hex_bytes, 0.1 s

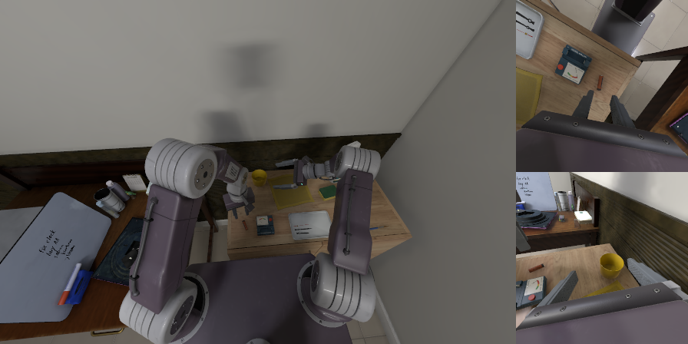R 96 661 539, -82 51 27, 15 -28 95, 110. L -73 684 346, 0 100 0, -94 0 -35, 38. Camera 802, 0 76 65, 100 0 0

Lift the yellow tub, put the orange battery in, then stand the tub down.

78F8018A27318589330008207EB89F81A7ED7DEA78
